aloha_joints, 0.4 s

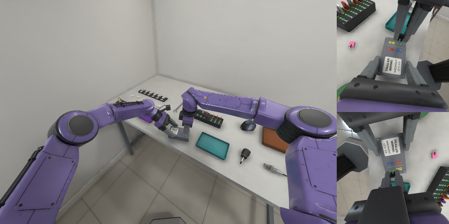R joints 110 34 70 92 77 97 132, 533 -134 78, 1 0 -100, 95 -31 1, 15. L joints 108 2 39 59 32 -70 98, 563 -70 41, -23 -70 -67, -95 31 0, 69. Torso joints 633. Camera 131 -6 558, 76 -5 -65, -7 -100 0
[1.888, 0.034, 0.672, 1.022, 0.555, -1.224, 1.711, 0.74, 1.926, 0.591, 1.216, 1.600, 1.345, 1.696, 2.309, 0.16, 0.633]

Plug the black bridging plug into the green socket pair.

[1.871, 0.025, 0.665, 1.013, 0.547, -1.217, 1.703, 0.63, 1.921, 0.591, 1.216, 1.603, 1.346, 1.694, 2.313, 0.00, 0.632]
